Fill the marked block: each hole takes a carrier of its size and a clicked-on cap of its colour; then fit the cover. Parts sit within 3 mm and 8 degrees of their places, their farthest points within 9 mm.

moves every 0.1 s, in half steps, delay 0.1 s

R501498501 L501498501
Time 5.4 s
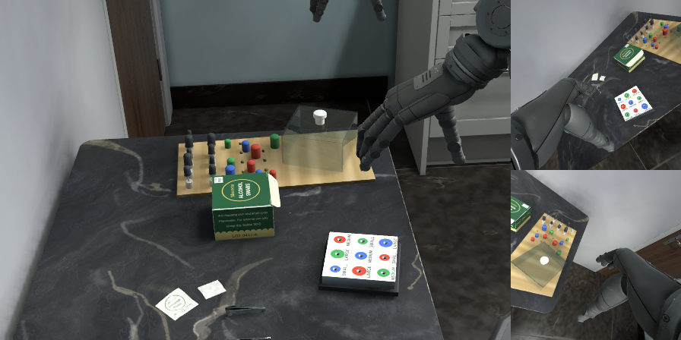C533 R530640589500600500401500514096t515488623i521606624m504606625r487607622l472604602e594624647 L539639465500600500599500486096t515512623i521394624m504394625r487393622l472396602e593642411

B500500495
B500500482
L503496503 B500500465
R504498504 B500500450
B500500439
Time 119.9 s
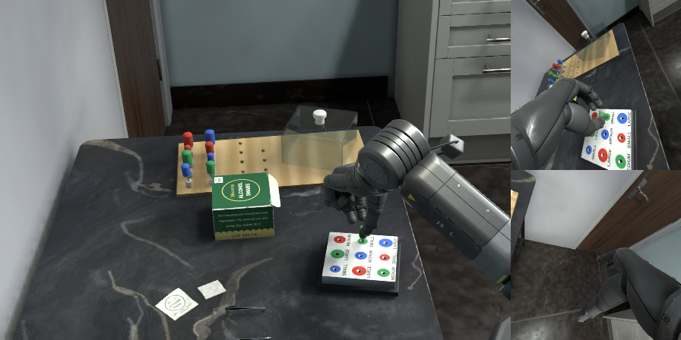C533 R557640632500600500412500547096t515488623i521606624m504606625r487607622l472604602e637624664 L526682489499600505535505407018t515470624i524436625m507436625r490460566l479461559e587669421

L444462566499482501500
L433472577499480501500
L425484584500480500500
L422492587501480501500
L425498587501480501500
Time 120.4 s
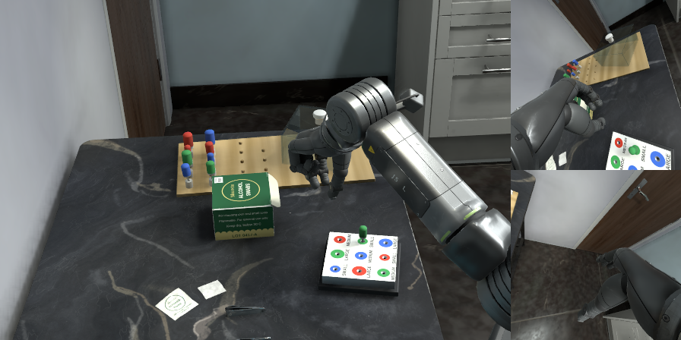C533 R557640632500600500412500547096t515488623i521606624m504606625r487607622l472604602e637624664 L512674504498600504549504413021t515471624i524436625m506435625r490460566l479461559e568662429

L425498587500480503500e423474561
L422498587500480503500e426470570
L422498587500480503500
L422500587501480501500
L424502585501480501500
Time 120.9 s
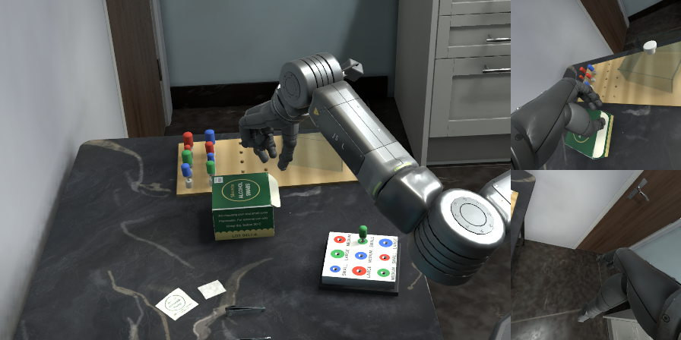C533 R557640632500600500412500547096t515488623i521606624m504606625r487607622l472604602e637624664 L492675526498600504563504422021t515471624i524436625m506435625r490460566l479461559e550656445

L424504585500480503500
L424506585499478501500e449480597
L425508584499480501500e457482598
L431510576500480503500e465484594
L447514558500480503500
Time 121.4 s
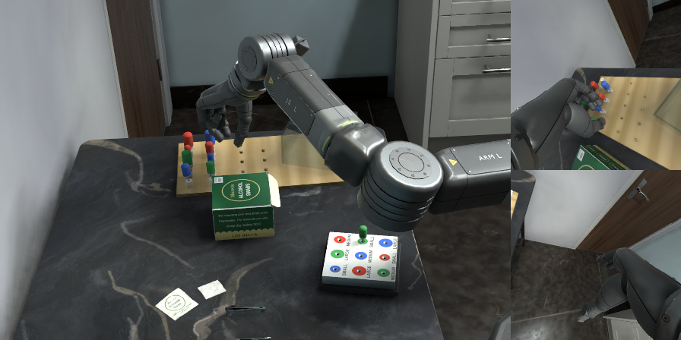C533 R557640632500600500412500547096t515488623i521606624m504606625r487607622l472604602e637624664 L473676547497600503575504434021t515471624i524436625m506435625r490460566l479461559e536651468

L462512538500480503500
L481504518
L496500504501494501500
L501498499
hold
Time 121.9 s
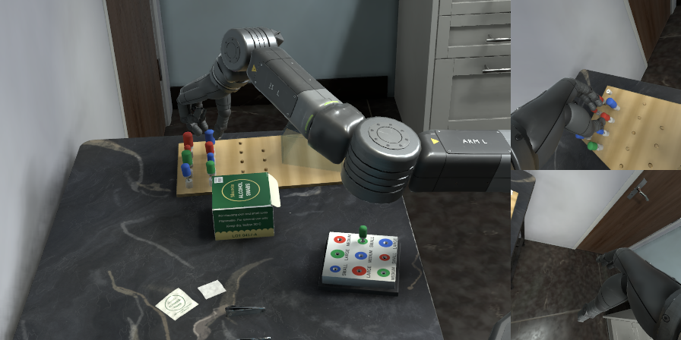C533 R558640632500600500412500547096t515488623i521606624m504606625r487607622l472604602e637624664 L464679556496600503583505444021t515471624i524436625m506435625r490460566l479461559e532650479

hold
hold
L500506497493500496500
L499516496489500491500
L500524497490500493500
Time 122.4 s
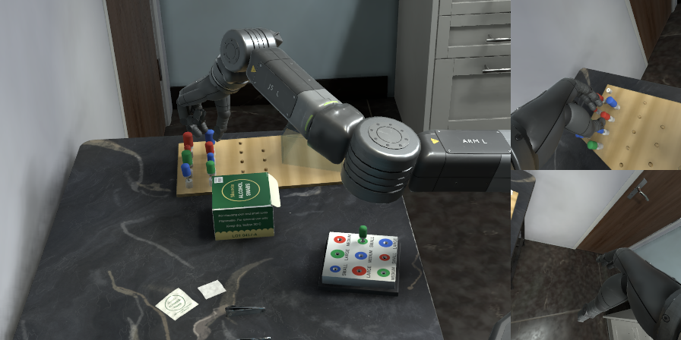C533 R558640632500600500412500547096t515488623i521606624m504606625r487607622l472604602e637624664 L464680556498600501583502444021t515471624i524436625m506435625r490460566l479461559e532650480

L501526499t500497500i500502500m500503500
L503520500499500499500t500495500i500504500m500505500
L503510500m500505500
L503502500t500496500i500504500m500505500
Lt500496500i500504500m500505500
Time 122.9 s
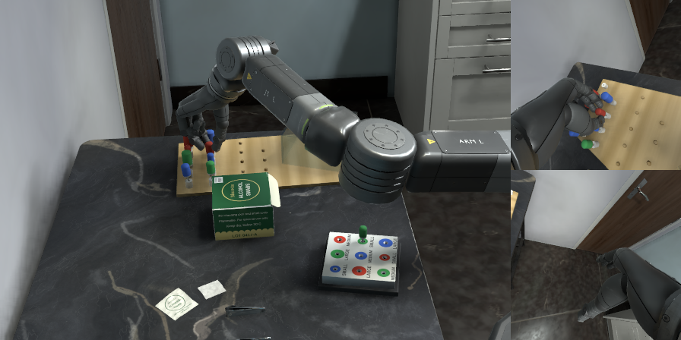C533 R557640632500600500412500547096t515488623i521606624m504606625r487607622l472604602e637624664 L464685556501600497583498444012t515467624i524439625m506440626r490460566l479461559e531651482

Lt500496500i500504500m500505500
Lt500501500i500505500m500501499
Lt501496499i499501500m500502499
Lt501491497i499502499m500503498r500500498l500500498
L503486500t501488496m500504498r500500497
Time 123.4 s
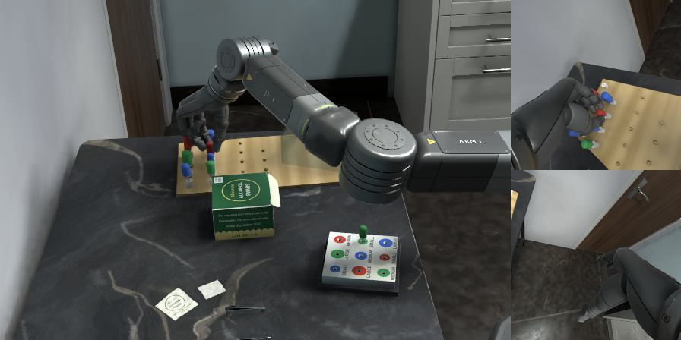C533 R557640632500600500412500547096t515488623i521606624m504606625r487607622l472604602e637624664 L464685556501600497583498444009t515466625i524442626m506443625r490460566l479461559e531651482

L503474500t501492497m500503498l501500497
L504458499501502501500t500493498i499505498m500505498r500500497
L509450492501504501500r500500497l501499498
L523436472501508501500l500500498
L540430452501510501500t500492498m500504499r500500497l500500498e515474458
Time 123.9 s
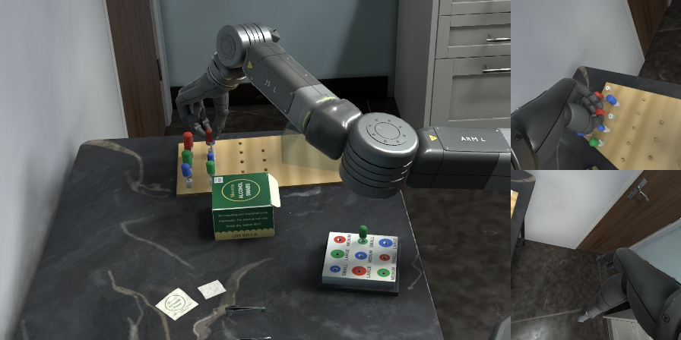C533 R557640632500600500412500547096t515488623i521606624m504606625r487607622l472604602e637624664 L465677555500600498582499443007t515465624i524442625m506444625r490460561l479460555e532649482

L556436434501510501500
L566454421501510501500t500490497r500499497l500499498
L572478413501510499500l500499498
L573492412501510499500t500489497i499505499m500505498r500499498
L576496412503510500500m500506497l500499499
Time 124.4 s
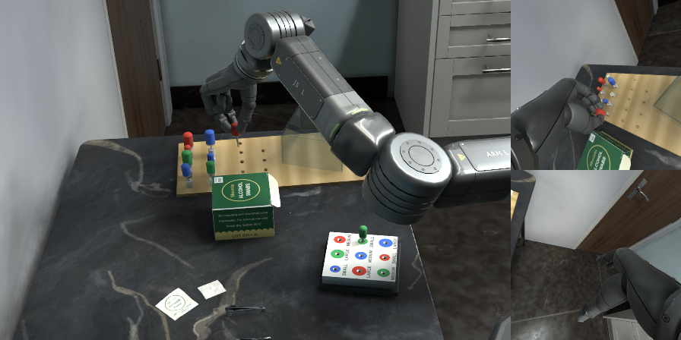C533 R558640632500600500412500547096t515488623i521606624m504606625r487607622l472604602e637624664 L479666537499600500577500436007t515464624i524442625m506444626r490459558l479459552e539647464

L576496412501510501500i499506498r499499499l500499499
L576496412500510500500
L575498410500510500500r500499499
L575498410501510499500
L575500410503510500500
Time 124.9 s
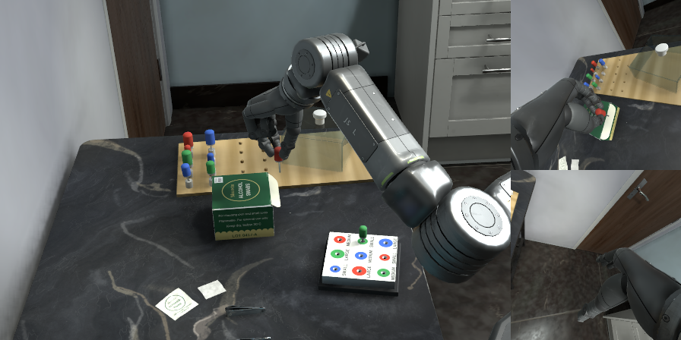C533 R557640632500600500412500547096t515488623i521606624m504606625r487607622l472604602e637624664 L497666515497600501571503430006t515465624i524443625m506444625r490458557l478458551e553655442

L575506413501510499500
L573514415501510499500
L567530423500510500500e584542449
L556546434501510501500e579544459
L537550457501510501500e560536471
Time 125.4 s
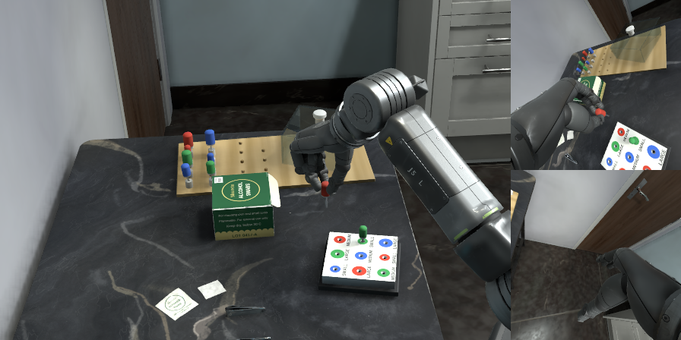C533 R558640632500600500412500547096t515488623i521606624m504606625r487607622l472604602e637624664 L515671494497600503565504424006t515465624i524443625m506444625r490458556l478458551e573664426

L519540479503508500500e539522483
L509522495
L504508499
Lt501488496i499504498r499499499
hold
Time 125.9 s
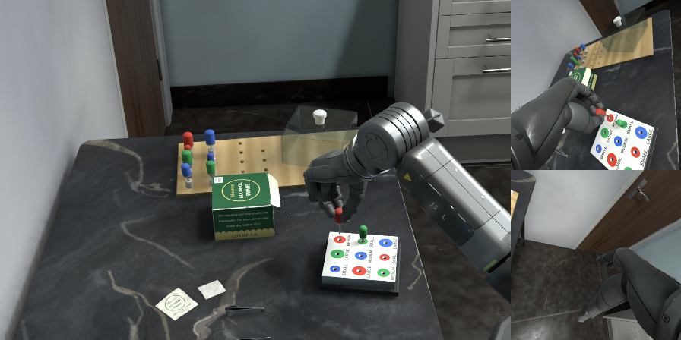C533 R557640632500600500412500547096t515488623i521606624m504606625r487607622l472604602e637624664 L518678490497600504562505421006t515465624i524443625m506444625r490458556l478458551e583669422

hold
L503498500
L501502499
L502506496
L503506497
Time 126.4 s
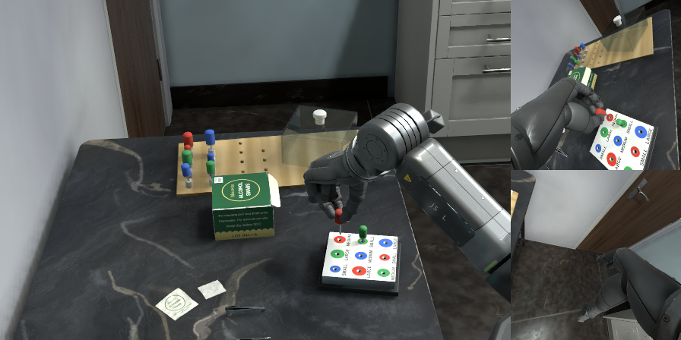C533 R557640632500600500412500547096t515488623i521606624m504606625r487607622l472604602e637624664 L518679489497600504562505421006t515464624i524442625m506444625r490457556l478458551e583669422

L503506500
L501508501
L501510501
L503510500
L503508500
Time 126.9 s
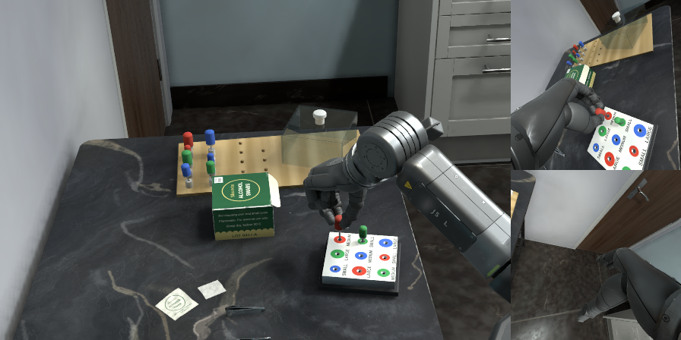C533 R557640632500600500412500547096t515488623i521606624m504606625r487607622l472604602e637624664 L518682489497600504562505421006t515464624i524442625m506444625r490457556l478458551e585670421

L503506500
L501504501
L501504501
Lt500495499i499503500m500503499
L503500500t501500500i500501500m500501500
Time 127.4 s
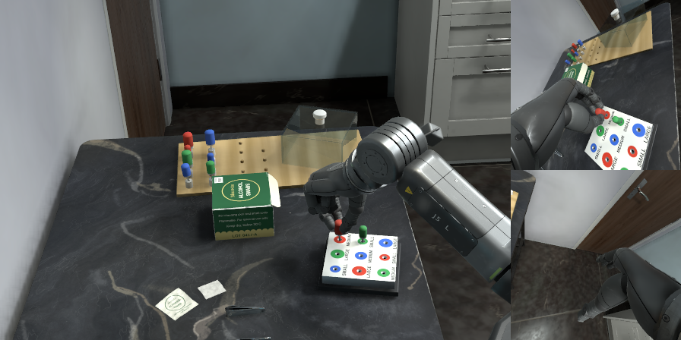C533 R557640632500600500412500547096t515488623i521606624m504606625r487607622l472604602e637624664 L518684489497600504562505421006t515464624i524442625m506444625r490457556l478458551e586670421

L503500500t500501500i500499500m500499500
Lt500501500i500498500m500498500
Lt500501500i500497500m500497500
Lt500502500i500497500m500497500
Lt499505500i500495500m500493500r500501504l501502502
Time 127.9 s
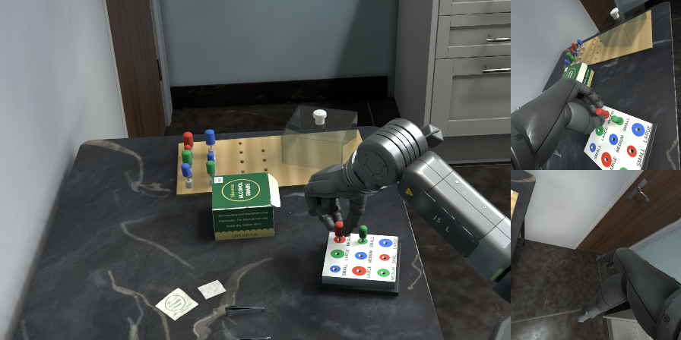C533 R557640632500600500412500547096t515488623i521606624m504606625r487607622l472604602e637624664 L518684489497600504562505421012t516466625i524439625m507441626r490457556l478458551e586670421

Ll501503503
Lm500496500r500502507l500502505
Li499500500
Lr500499503l500500502
L503494500r500500502l501500502
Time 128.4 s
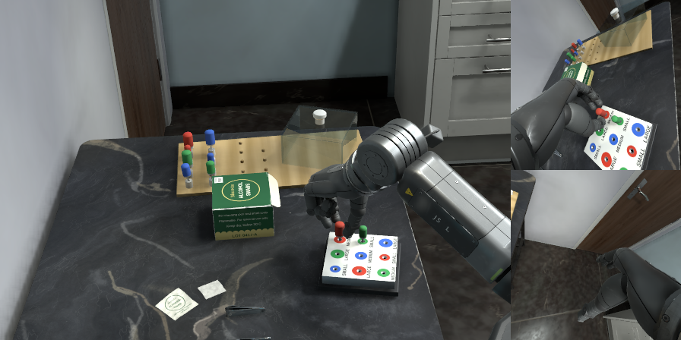C533 R557640632500600500412500547096t515488623i521606624m504606625r487607622l472604602e637624664 L518684489497600504562505421021t515471625i524435625m507435626r490459563l478461556e586670421

Lr500500502
Lr500501503l501500502
L501490501r500500501l500500502
L501478501r500501501
L494462511
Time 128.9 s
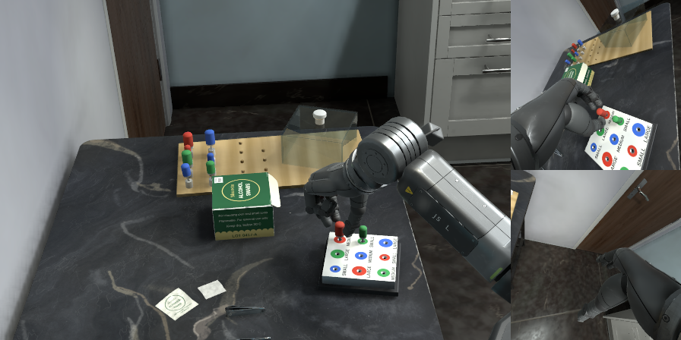C533 R557640632500600500412500547096t515488623i521606624m504606625r487607622l472604602e637624664 L518683489497600504562505421021t515471625i523435625m507435626r490459566l479461559e586670421

L481452526500498500500
L460456548t500499500i500501500m500502500
L441472569500496500500
L427488583i500501500
L424494588499496501500
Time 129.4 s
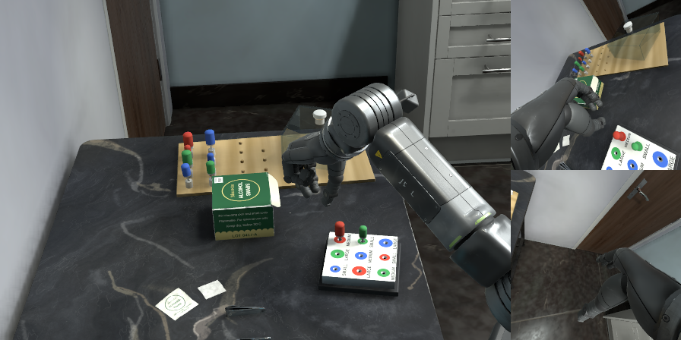C533 R557640632500600500412500547096t515488623i521606624m504606625r487607622l472604602e637624664 L509675499497600504563505423019t515470625i523436625m507437626r490460566l478461559e573664426

L424496588499496501500
L425496587500494503500e420466564
L425498587e429466570
L424498588501496501500
L424502588501496501500
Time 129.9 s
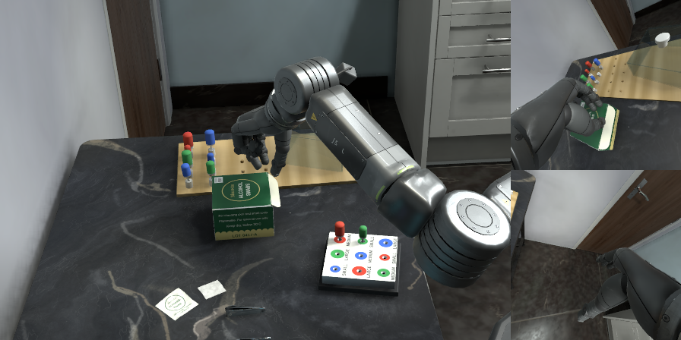C533 R557640632500600500412500547096t515488623i521606624m504606625r487607622l472604602e637624664 L489674521497600503566504425019t515470625i523436625m507437626r490460566l478461559e553656442

L422504587501496501500
L424506585500496503500
L427508583500496503500e449482597
L440512570500494503500
L456514550
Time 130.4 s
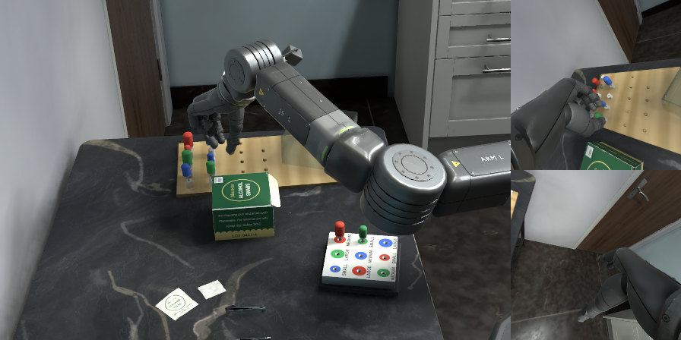C533 R557640632500600500412500547096t515488623i521606624m504606625r487607622l472604602e637624664 L470677543498600504568504427019t515470625i523436625m507437626r490460566l478461559e538651464

L475514526500496503500
L488506511
hold
hold
L504496499500500500500
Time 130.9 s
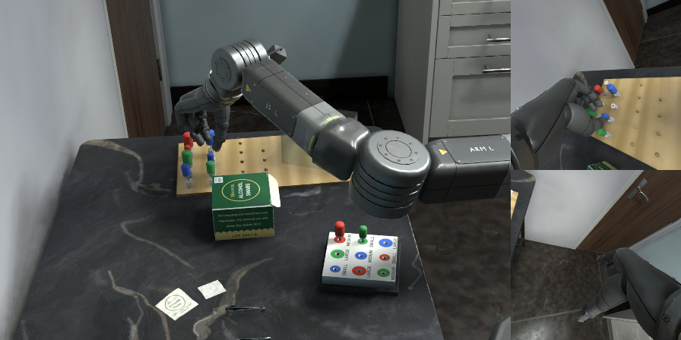C533 R557640632500600500412500547096t515488623i521606624m504606625r487607622l472604602e637624664 L465679548497600503570505428019t515470625i523436625m507437626r490460566l478461559e534651472

hold
L501500499
L501506499493500501500
L501516499484500501500
L503524500
L503528500494500500500t500497500i500503500m500504500
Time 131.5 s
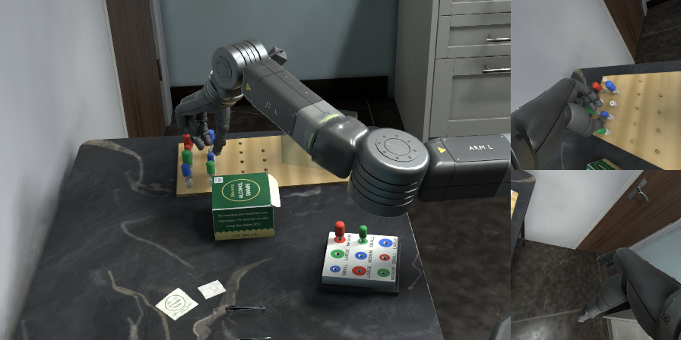C533 R557640632500600500412500547096t515488623i521606624m504606625r487607622l472604602e637624664 L465681547496600497570500428019t515470625i523436625m507437626r490460566l478461559e534651473

L503524500t500494500i500505500m500506500
L503514500i500505500m500506500
L503504500t500495500i500505500m500506500
Lt500495500i500505500m500506500
Lt500499500i500506500m500502499
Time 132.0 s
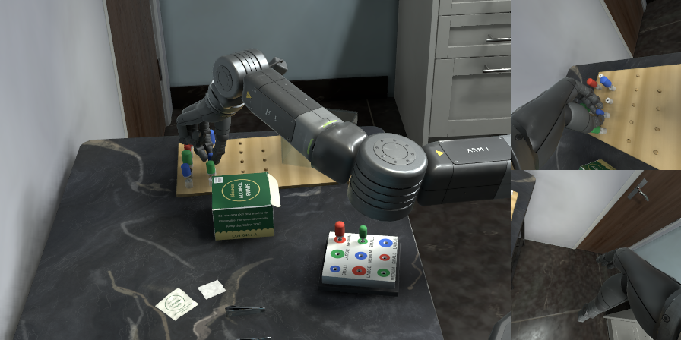C533 R557640632500600500412500547096t515488623i521606624m504606625r487607622l472604602e637624664 L465686547496600496570500428007t515465625i524442626m507444626r490460566l478461559e534652473

Lt500496498i500502499m500502498
Lt501491496i499502498m499504497r500500498l501500499
L501496499t502487496i499502498m499505498r500500497l501500497
L501484499t501491498m500504499
L503470500i499505499m500503499r500500497l501499497
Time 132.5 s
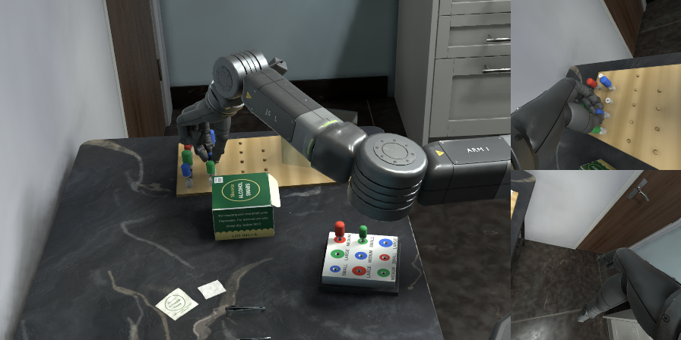C533 R557640632500600500412500547096t515488623i521606624m504606625r487607622l472604602e637624664 L465686547497600496570500428003t515462624i524442625m506446625r490460564l479461557e534652473

L504454499t500494498r500500497l501499497
L507444493i499505498
L519430477t500493498r500500497l500500498e510470490
L532422456503500500500
L550438428r500499497l500499498
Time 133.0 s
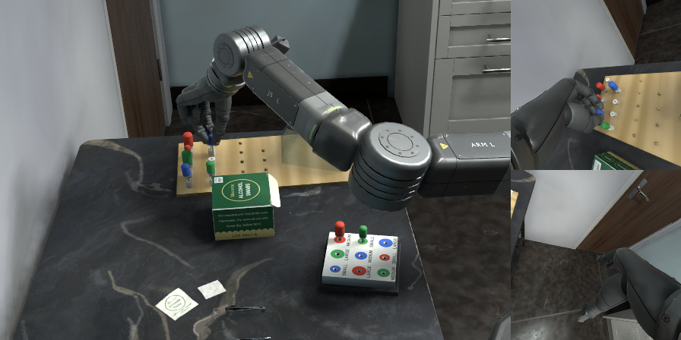C533 R557640632500600500412500547096t515488623i521606624m504606625r487607622l472604602e637624664 L467673544496600496570500428004t515463624i524443625m506446625r490460560l479460554e535648473

L561470407503500500500
L567492399t501491497m500504498
L568496400501500499500t501490497i499505499r500499499l500499499
L570496399501500499500t501489496i499506498m500505498r500499499
L568498400501500499500
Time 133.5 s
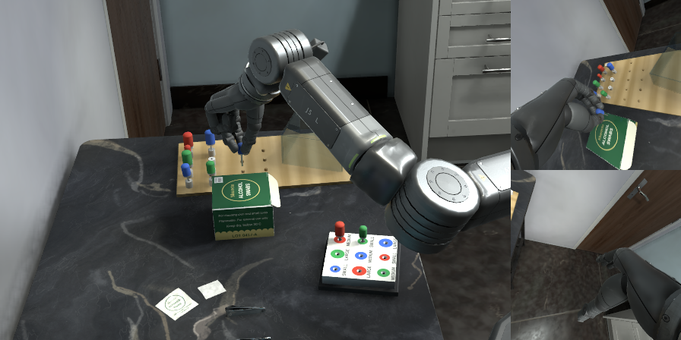C533 R557640632500600500412500547096t515488623i521606624m504606625r487607622l472604602e637624664 L482667522496600499570502428003t515462624i524443625m506446625r490459557l479459552e545650452

L570500399501500499500r500499499
L570500402501500499500
L570502402504500499500
L568506400
L570512399e581544449
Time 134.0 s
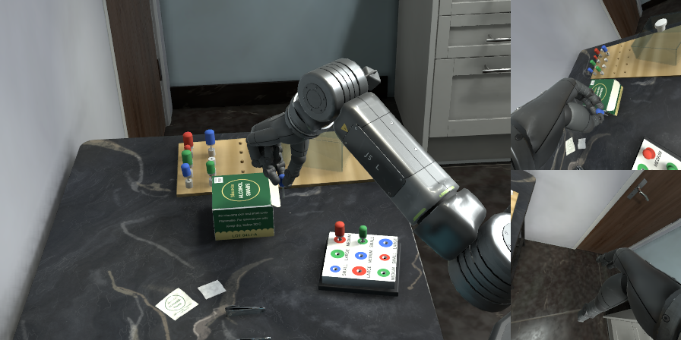C533 R557640632500600500412500547096t515488623i521606624m504606625r487607622l472604602e637624664 L499668497496600501570504429003t515462624i524443625m506446626r490458556l478458551e563659433

L567516402501502499500e578548457
Re493508501 L564526407e579554464
L556532417501500499500e577548471
L541538445501500499500e561536481
L522540474501500499500t501492497m500504498r499499499
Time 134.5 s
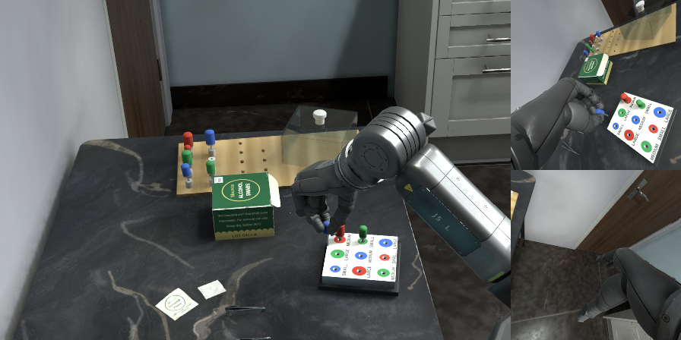C533 R558639632500600500412500547096t515488623i521606624m504606625r487607622l472604602e637625665 L514675474496600503570505428003t515462624i524443625m506446626r490458556l478458551e584671422

L506526495t501493498i498505498m500503498
hold
hold
Li499504499m499502499
hold
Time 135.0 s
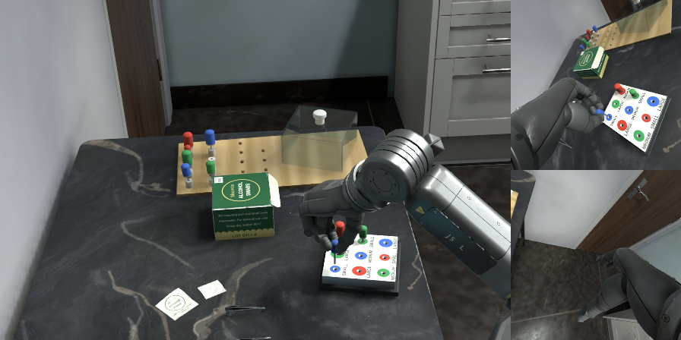C533 R557640632500600500412500547096t515488623i521606624m504606625r487607622l472604602e637625665 L515680472497600504569505428004t515463624i523443625m507446625r490457556l478458551e589674420

L501498501
L501500499
L501502499
L501504499
L503506500
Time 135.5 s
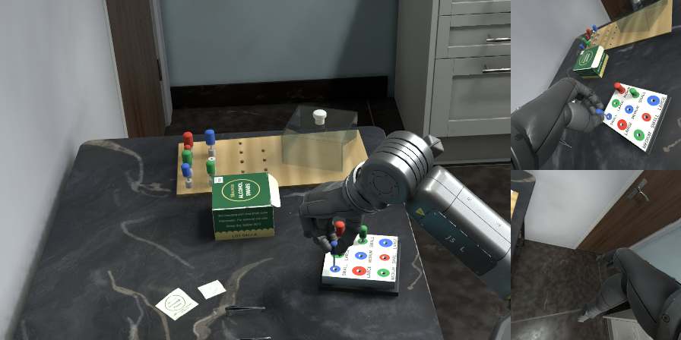C533 R557640632500600500412500547096t515488623i521606624m504606625r487607622l472604602e636625665 L515680472497600504570505428003t515463624i523443626m506446625r490457556l478458551e590674420

L503508500
L503508500
L503508500
L503508500
L501508501
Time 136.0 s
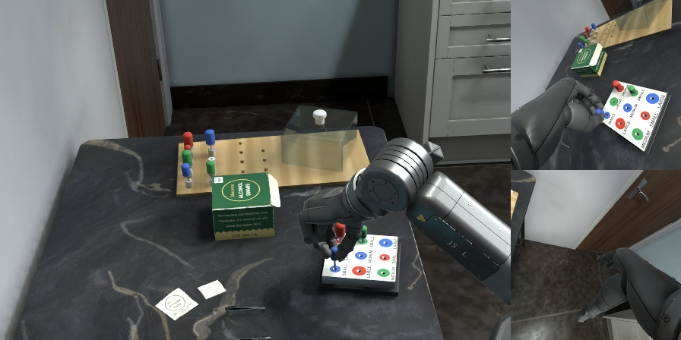C533 R557640632500600500412500547096t515488623i521606624m504606625r487607622l472604602e636625665 L515683471497600504570505428003t515463624i523443626m506446625r490457556l478458551e591674420

L501506501t500493498i499506498
hold
L503500500t500497499i499503499m500501500
L503500500t501500500i500499500m500501500
Lt501501500i500498500m500499500
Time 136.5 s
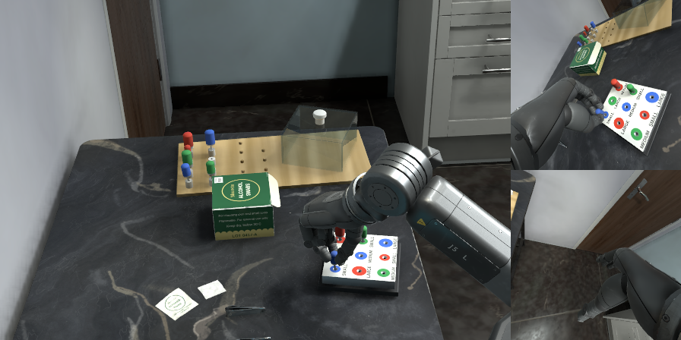C533 R557640632500600500412500547096t515488623i521606624m504606625r487607622l472604602e636625665 L515685471497600504570505428004t515463624i523443625m506445626r490457556l478458551e592674420

Lt500501500i500498500m500498500
L501498501t500502500i500498500m500497500
Lt500503500i500497500m500497500
Lt500505500i500495500m500493500r500501504l500501502
Ll501502505
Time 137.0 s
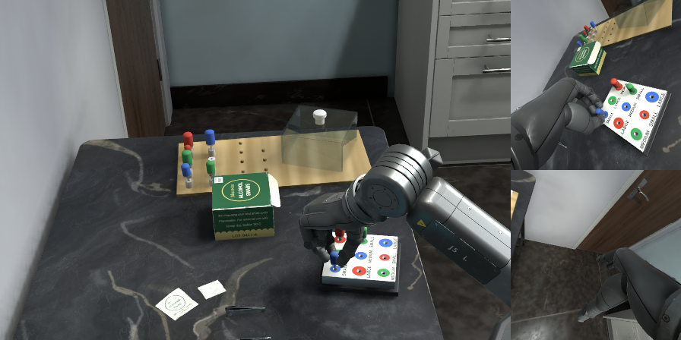C533 R557640632500600500412500547096t515488623i521606624m504606625r487607622l472604602e636625665 L515685472497600504570505428011t515466624i524439626m506442625r490457556l478458551e592675420

Li500499500r500502507l500501504
hold
L501496501r500499503l500500502
L500492503r500500502
L500480503r500500502
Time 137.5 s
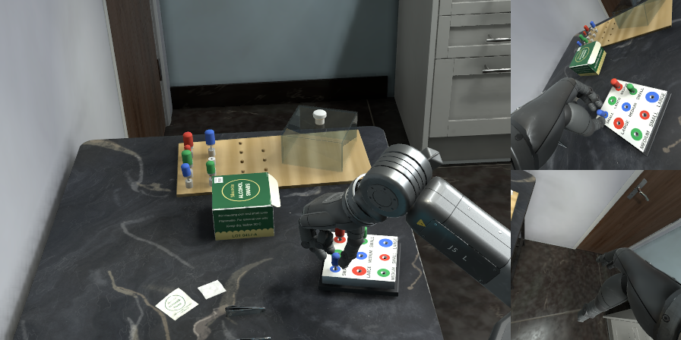C533 R557640632500600500412500547096t515488623i521606624m504606625r487607622l472604602e636625665 L515685472497600504570505428018t515470624i524437626m506437626r490459563l478460556e592675420

L498466507t500502500i500497500m501498500l500500502
L485452525500498500500t500503500m501497500
L470448550500496500500r500501501
L451460576500494500500m500499500l501500501
L441478594500494500500
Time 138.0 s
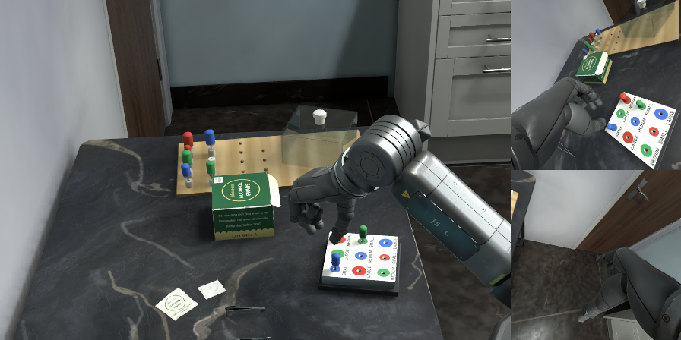C533 R557640632500600500412500547096t515488623i521606624m504606625r487607622l472604602e637625665 L510676478497600504571505430023t515472624i524434626m507434626r490460566l478460559e584670422

L435492603499494501500l501501501
L433496604499494501500
L435496606501494501500e415460555
L433496604501492501500e419460560
L435496603e423462567
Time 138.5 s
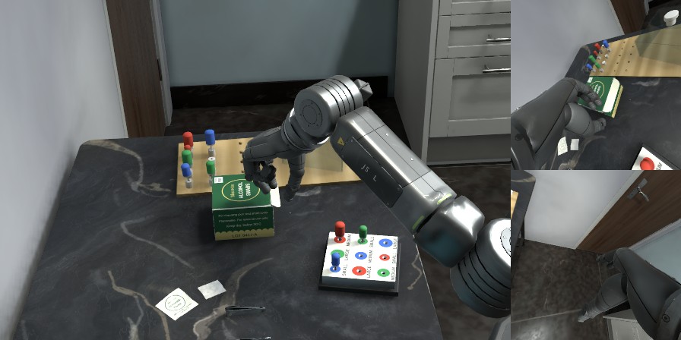C533 R557640632500600500412500547096t515488623i521606624m504606625r487607622l472604602e637625665 L493674503497600503574504433024t515472624i524434626m507434626r490460566l479461560e563660432

L435498603500494503500e424462574
L433498604500494503500
L433498601500492503500
L435498603501492501500
L435500603501494501500
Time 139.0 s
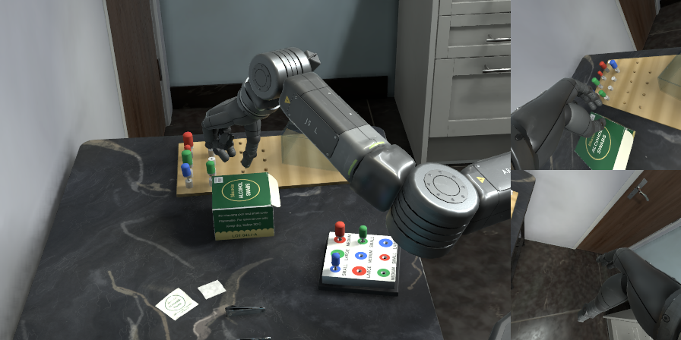C533 R557640632500600500412500547096t515488623i521606624m504606625r487607622l472604602e637625665 L476675529497600503578504437024t515472624i524434626m507434626r490460566l479461560e545652451

L435502603501494501500e447480610
Re501498499 L433504601500494503500e455480616
L435506597500492503500
L439508593500494503500
L454512571499494501500
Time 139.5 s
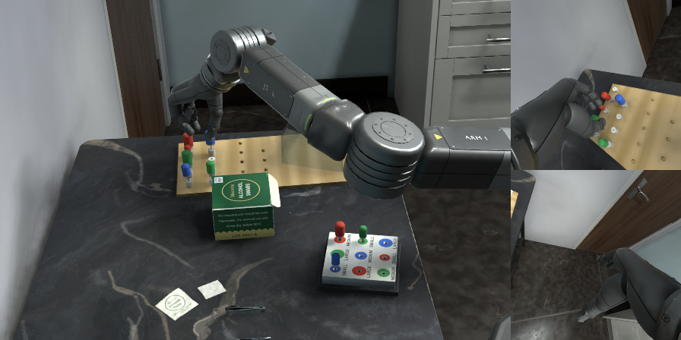C533 R557640632500600500412500547096t515488623i521606624m504606625r487607622l472604602e637624664 L460676555497600503581504442024t515472624i524434626m507434626r490460566l479461560e533647478

L466512548500494503500
L482506522
L496500507501498501500
L501498499
hold
